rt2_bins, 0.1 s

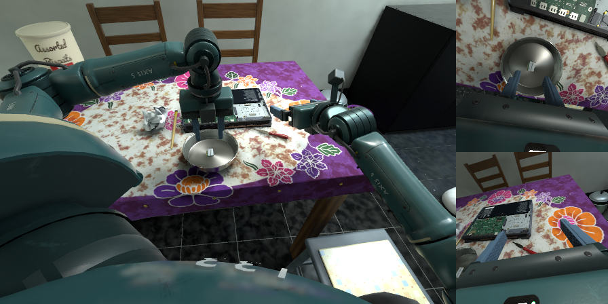R 598 208 111, 57 73 -38, 79 -62 1, 110. L 389 336 88, 5 5 -100, 71 -71 0, 46. Camera 93 49 442, 55 43 -72, 61 -79 0

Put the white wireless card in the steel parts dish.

0 128 128 128 128 128 128 0 126 127 138 131 117 128 67
